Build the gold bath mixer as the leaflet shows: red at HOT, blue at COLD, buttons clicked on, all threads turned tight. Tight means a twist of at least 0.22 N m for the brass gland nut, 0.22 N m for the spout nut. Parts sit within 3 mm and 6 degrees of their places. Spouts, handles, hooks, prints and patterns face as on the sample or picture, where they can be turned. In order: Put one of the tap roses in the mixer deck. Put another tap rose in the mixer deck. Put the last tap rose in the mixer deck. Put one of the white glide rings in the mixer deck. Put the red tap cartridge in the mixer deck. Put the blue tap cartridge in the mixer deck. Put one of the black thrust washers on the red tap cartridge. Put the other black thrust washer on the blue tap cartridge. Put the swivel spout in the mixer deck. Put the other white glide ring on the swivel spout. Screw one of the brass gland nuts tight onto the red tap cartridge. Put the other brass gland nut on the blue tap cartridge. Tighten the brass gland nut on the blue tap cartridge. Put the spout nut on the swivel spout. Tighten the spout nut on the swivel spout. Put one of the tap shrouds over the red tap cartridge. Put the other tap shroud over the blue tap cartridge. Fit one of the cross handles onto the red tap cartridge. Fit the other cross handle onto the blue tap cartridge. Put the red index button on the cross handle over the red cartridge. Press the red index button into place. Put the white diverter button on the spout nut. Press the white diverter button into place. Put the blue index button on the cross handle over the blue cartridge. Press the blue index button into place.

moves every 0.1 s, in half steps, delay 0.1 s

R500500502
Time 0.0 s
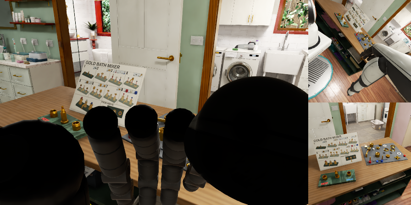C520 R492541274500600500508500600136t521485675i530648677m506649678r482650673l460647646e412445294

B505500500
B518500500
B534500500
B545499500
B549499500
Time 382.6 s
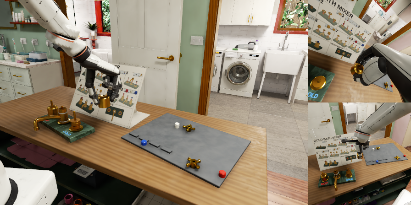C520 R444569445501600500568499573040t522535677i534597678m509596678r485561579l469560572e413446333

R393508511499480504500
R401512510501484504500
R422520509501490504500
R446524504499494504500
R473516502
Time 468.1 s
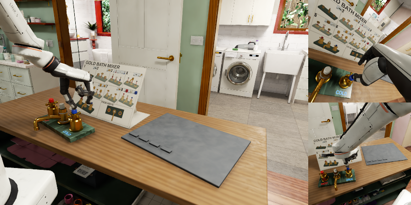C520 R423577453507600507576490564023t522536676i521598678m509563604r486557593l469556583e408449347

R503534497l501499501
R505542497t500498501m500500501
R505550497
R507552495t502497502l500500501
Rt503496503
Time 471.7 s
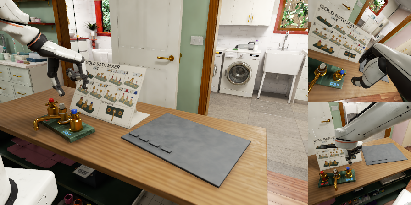C520 R422557440508599507576490564044t521521677i522612678m509562605r486557594l470555585e412445322

done
